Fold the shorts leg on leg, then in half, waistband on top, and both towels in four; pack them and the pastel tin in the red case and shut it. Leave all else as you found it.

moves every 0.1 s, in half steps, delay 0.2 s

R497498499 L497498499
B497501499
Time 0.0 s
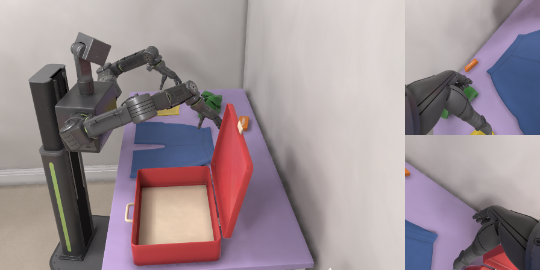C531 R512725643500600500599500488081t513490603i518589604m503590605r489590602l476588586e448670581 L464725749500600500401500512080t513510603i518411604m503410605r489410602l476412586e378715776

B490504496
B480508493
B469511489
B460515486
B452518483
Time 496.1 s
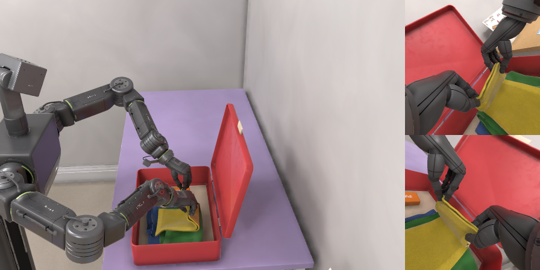C531 R488741528514597521588478542002t513534604i517549606m503548605r489541602l477543592e426692443 L484737553517596480409523535000t513468605i517456606m502460606r490461602l476460592e422678634

R467512498502500495500e488520485 L465516499
R467514498502500495500e489520487 L465518499496498495500
R470514499502500495500e489520489 L467516498
R470514501502500495500e489520489 L467518498498500494500
R472516500503500497500e490520491 L469520497498500494500
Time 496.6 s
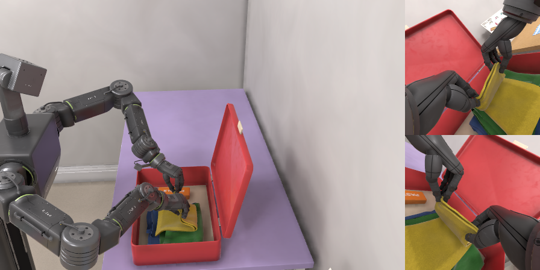C531 R482744528518596522587474541002t513534603i517549606m503548605r489541602l477543592e423696440 L478741553521595479410527533000t513468605i517456606m502460606r490461602l476460592e420683638

R474516500503500497500e490520491 L470520499
R474516500503502497500e491520493 L471520498499500496500
R476516499502502495500e491518493 L474518500499500496500
R478516498 L478518498499500496500
R480516499502500495500 L478518500499500496500
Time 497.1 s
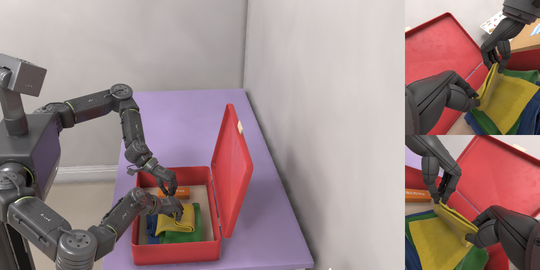C531 R477747528521595524587471540002t513534603i517549606m503548605r489541602l477543592e421700438 L472745553524595478411530533000t513468605i517456606m502460606r490461602l476460592e419688639

R481516501 L480520499
R483516500 L482518498499500496500
R485514500501500497500 L484518498
R485514500 L485516500
R487512499501500497500 L487516499499498498500e500512500
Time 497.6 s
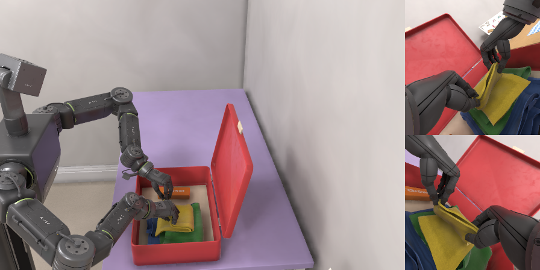C531 R473751528523594525586468540002t513534603i517549606m503548605r489541602l477543592e419703437 L469749552526594477411533533000t513468605i517456606m502460606r490461602l476460592e418692640

R487510501 L487512501e501506497
R489510500 L489512500499500498500
R491508499 L491510499499500498500
R494506500 L494508500
hold
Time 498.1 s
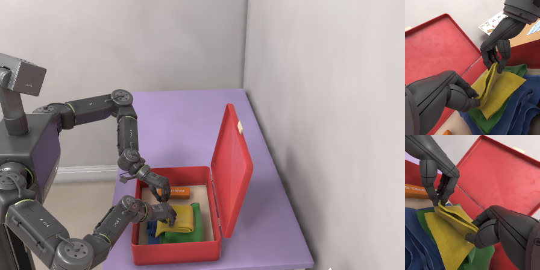C531 R471753528524594526586467540002t513534603i517549606m503548605r489541602l477543592e418705436 L467752552527593476412534532000t513468605i517456606m502460606r490461602l476460592e418694640

hold
hold
R496502500501500497500 L497502499
R493504498 L497506499
R490510497 L498510501499500498500
R490512496501500497500 L496514501
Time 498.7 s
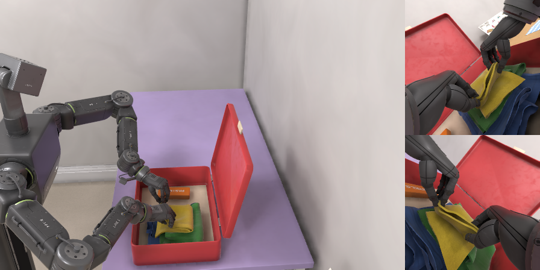C531 R471754528525593526585466540002t513534603i517549606m503548605r489541602l477543592e418706436 L466753552527593476412534532000t513468605i517456606m502460606r490461602l476460592e418695640

R488514496501500497500 L496516501
R488516496 L496516501499500498500
R488514498501500497500 L496514501
R490510497 L496512501
R493506498501500497500
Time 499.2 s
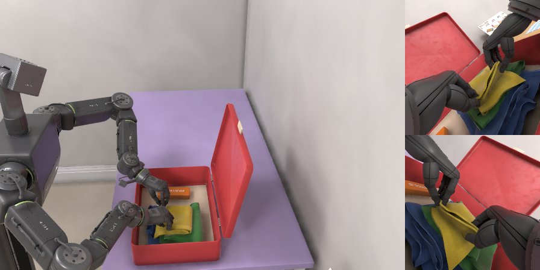C531 R469757527526593526585465539002t513534603i517549606m503548605r489541602l477543592e416709435 L466756552528593476412535532000t513468605i517456606m502460606r490461602l476460592e417698640

hold
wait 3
R498500501
R498500501500502500500t502515494i500487495m501494498r500502500l500501500 L500500500t502479491i499513494m502506496r500499500l500499500
Rt500504499i500495498m500500499r500507500l499506500 Lt501491497i500503498m501498499r500493500l499494500
Rt499494501i500502499m500504500r500510500l499511500 Lt500504499i502491500m501490499r499488500l500489500
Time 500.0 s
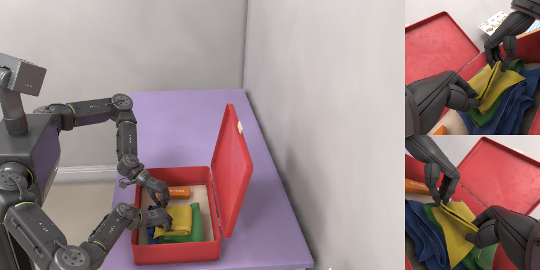C531 R468758527527592527585464539002t513534603i517550606m503548606r489541602l477543592e415710435 L466757552529593476412535532000t513468605i517456606m502460606r490461602l476460592e417699640

Rt499492501i500503499m500505499r500507500l500509500 Lt500507500i502492500m501489500r500490500l500488500
Rt499492500r500506500l500506500 Lt500508500i502493499m502490499r500493500l500493500
Rt500495500l501503500 Li501497499m501495500r500495500l501495500
Rt500499500 Lt500501500i500499500r500497500l501498500
hold
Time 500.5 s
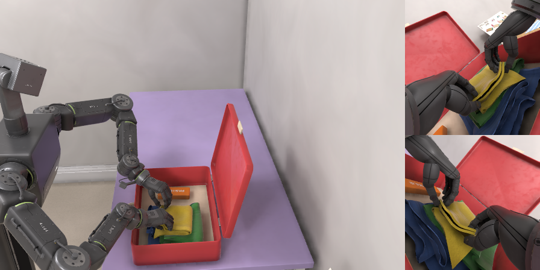C531 R468758527527592527585464538014t512526604i518552605m503553605r489551602l476554592e415710435 L466757552529593476412535532014t513474604i518447605m503447605r489449602l476447592e417699640

Rt500498500i500503500m500503500r500503500l500503500 Lt500502500i500498500m500498500r500497500l500497500
Rr500503500
Li500498500
hold
Rt500499500i500501500r500502500l500502500 Lt500502500i500499500m500498500r500498500l500498500
Rm500501500 Li500499500
Rt500499500i500501500 Li500499500
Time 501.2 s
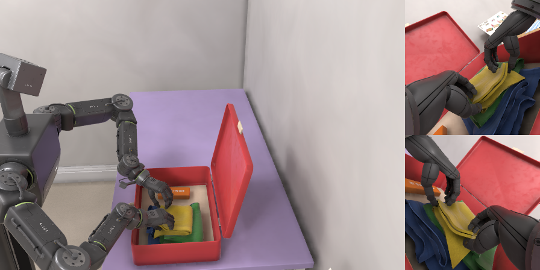C531 R468758527527592527585464538021t512523604i518556605m503557605r489557602l477559592e415710435 L466757552529593476412535532021t513478604i518444605m504443605r489443602l477441592e417699640

R494496500 L494496500
R489494500499500503500t500499500i500501500 L489494500t500501500i500499500
R484492498 L485490500
R480490499t500499500i500501500m500501500r500501500l500501500 L483488500501502502500i500499500m500499500r500499500l500499500
R478488498499498503500 L483486500
R478484498t500499500 L481482501501502504500t500501500i500499500
R479478495499498503500 L481478501501500504500
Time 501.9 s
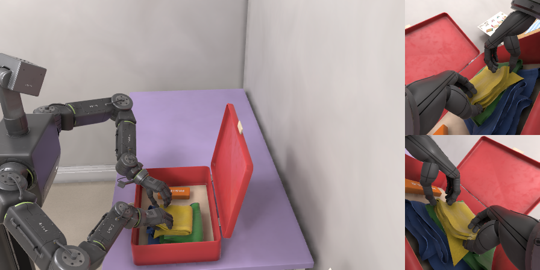C531 R466757527526593526585465539023t512522604i518558605m503557605r489558602l477559592e415710435 L464756553528593476412535532023t512479604i518443605m504443605r489442602l477441592e417698641

R479474495497500503500i500501500m500501500r500501500l500501500 L480474504501500504500m500499500r500499500l500499500
R479468495498500505500 L481470505501500504500e498474505
R481466495t501499500e503470490 L483468507502500506500t500501500i500499500e497468508
R484462493498500505500e501470491 L486466508e499466509
R490462491t500499500i500501500m500501500l500501500e501468491 L490464506502502506500t500501500m500499500r500499500l500499500
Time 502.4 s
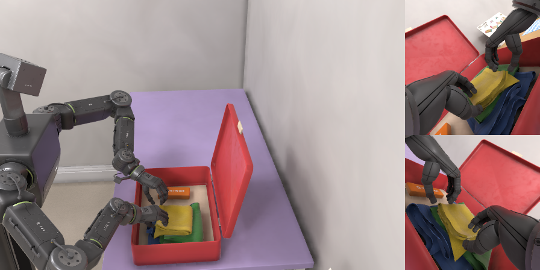C531 R462752526524594525586468539025t512521604i518559605m503559605r489559602l477560592e414706433 L461751553526594477411532533025t512479604i518442605m504441605r489441602l477440592e416694643

R492462490498498505500 L492464507
R494462490498498505500t500499500r500501500 L495464509501502504500t500501500i500499500
R494462491 L495464509501500504500
R494462491497500503500t500499500l500501500 L495464509501500504500l500499500
R496462491497500503500 L495464509501500504500
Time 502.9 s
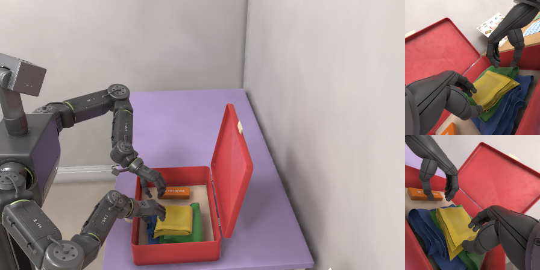C531 R460745524521595524587471541027t513520604i518559605m503560605r489560602l477561592e414700431 L459744555522595478411529534027t512481604i518441605m503440605r489440602l477439592e414688645

R496464491t500499500i500501500m500501500r500501500 L496466510501500504500t500501500m500499500r500499500
R496466491497500503500 L497468510501500504500
R496468491 L497470510501500504500
R496470491499500503500 L497472508
R499474492499498503500 L497476508501500504500
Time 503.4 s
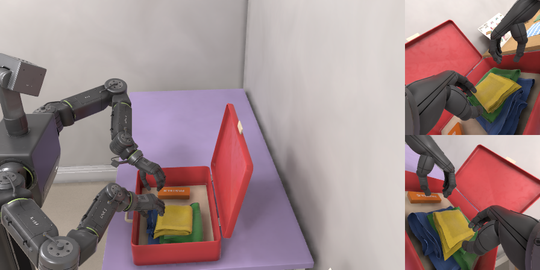C531 R460738522518596522587474541029t512519604i518560605m503560605r489561602l477562592e413695429 L458738557520596479410526534029t512481604i518440605m503440605r489439602l477438592e412683646

R499478492 L498478507
R500482494499500503500 L498482507
hold
hold
hold
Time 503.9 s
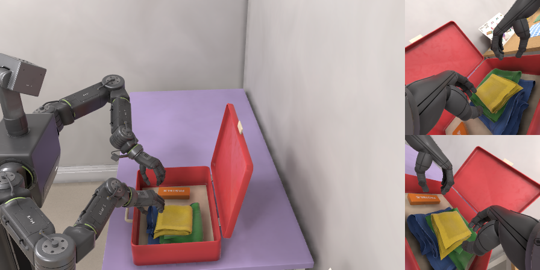C531 R460733521517596522588475542029t512519604i518560605m503561605r489561602l477562592e412693428 L458733558518596479409524534029t512481604i518440605m503439605r489439602l477438592e411680647

hold
R497498499
R498492501e500488500 L497494499e502488495
R498482501e500478500 L497484499e501478497
R498470501e500466500 L498470501e501466497
R498456501e500456500 L498456501e500454500
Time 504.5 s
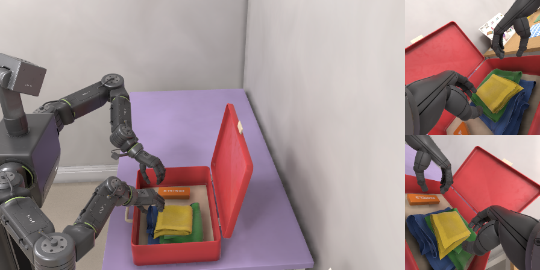C531 R460732521516596521588476541029t512519604i518560605m503561605r489561602l477562592e413691428 L458732558518596479409524534029t512481604i518440605m503439605r489439602l477438592e411678647

R496444500e500446500 L498442501e500446500
R497432499e500440500 L498432501e500438500
R498428501e500436500 L498428501e500434500
R498430501e500436500 L497430499e500434500
R498434501e500438500 L497436499e502438499
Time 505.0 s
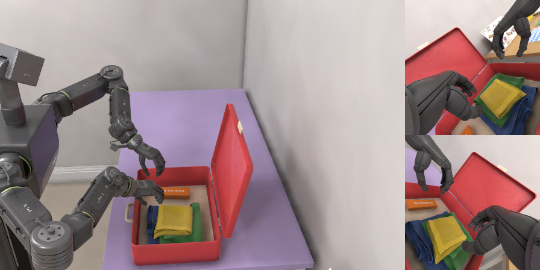C531 R460721521516596521588476541029t512519604i518560605m503561605r489561602l477562592e412680428 L458721558518596479409524534029t512481604i518440605m503439605r489439602l477438592e411667647

R498436501e500438500 L497436499e502438499
R498438501e500438500 L498438501e500438500
R497438499e500438500 L498438501e500440500
R497440499e500440500 L498440501e500442500
R497444499e500444500 L498444501e502444499
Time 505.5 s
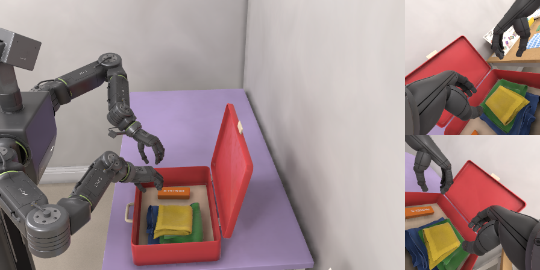C531 R460708521516596521588476541029t512519604i518560605m503561605r489561602l477562592e413668428 L458708558518596479409524534029t512481604i518440605m503439605r489439602l477438592e411654647

R498442501e500444500 L497442499e502442499
R498440501e500442500 L497440499e502442499
R498440501e501440502 L497438499e502440499
R498440501e500440500 L498438501e502440499
R498438501e500438500 L498436501e500438500
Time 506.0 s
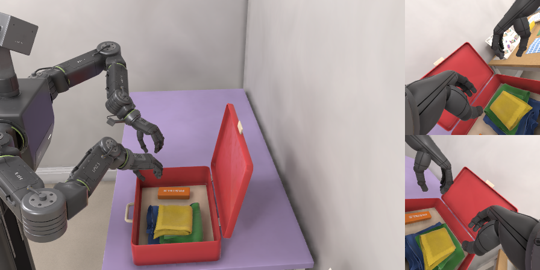C531 R460696521516596521588476541029t512519604i518560605m503561605r489561602l477562592e412656428 L458696558518596479409524534029t512481604i518440605m503439605r489439602l477438592e411643647

R498438501e500440500 L498440501e500440500
R498444501e500444500 L498446501e502444499
R497456499e500452500 L497458499e504452499
R497470499e500466500 L497470499
hold
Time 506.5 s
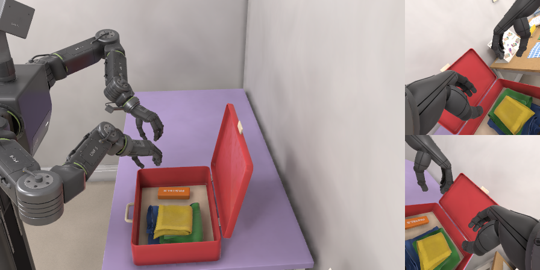C531 R460685521516596521588476541029t512519604i518560605m503561605r489561602l477562592e413644428 L458685558518596479409524534029t512481604i518440605m503439605r489439602l477438592e411631647

hold
hold
hold
R498498494500498500500 L505488502i500499500l500499500
R498498490501496497500 L513480501498496501500t501501500
R499498481501496497500 L524470501494494502500
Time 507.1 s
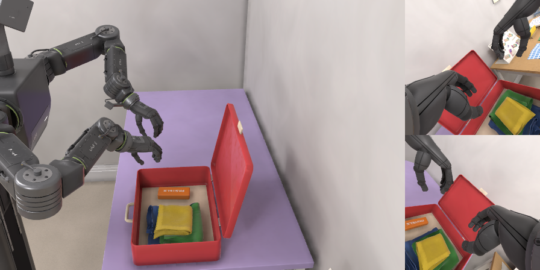C531 R460683520516596521588476542029t512519604i518560605m503561605r489561602l477562592e412642428 L458683558518596479409524534029t512482604i518440605m503439605r489439602l477438592e411628647

R499498477500494496500 L530464501493490505500i500499500m500499500r500499500
R500498472500494496500 L538456502493488505500
R500498468500492496500 L542452503491488506500t500501500l500499500
R501498463500492496500 L548450502491486506500
R500496461500490496500 L555448502489484504500i500499500m500499500r500499500
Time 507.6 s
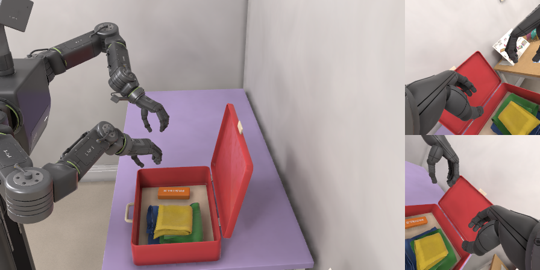C531 R460683516518596523585474545029t512519604i518560605m503561605r489561602l477562592e407642424 L465676559516596476407523527031t513482604i518439605m503439605r489438602l477437592e411625646

R501496459502490493500 L560448504490482506500
R502496456502490493500 L566448504490482506500t500501500m500499500l500499500e513474480
R502498452502490493500 L571448504488482507500e518476474
R502498450502490493500 L572452504488480507500t500501500i500499500m500499500r500499500l500499500e521480470
R501498448502488493500 L577458504486478508500e522486470
